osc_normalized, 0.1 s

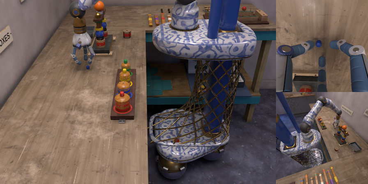R 568 215 889, -1 1 -100, 89 -45 -1, 40, tips 0 -28 147, 24 14 146, -24 14 146. Base. Camera 252 1452 1517, 4 -83 -55, -100 -3 -2

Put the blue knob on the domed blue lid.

[-0.021, -0.013, -0.002, 0.000, 0.000, 0.000, 0.47, 0.000, 0.009, -0.002, -0.008, -0.002, -0.001, 0.007, -0.007, 0.000, 0.000, 0.000, 0.000]
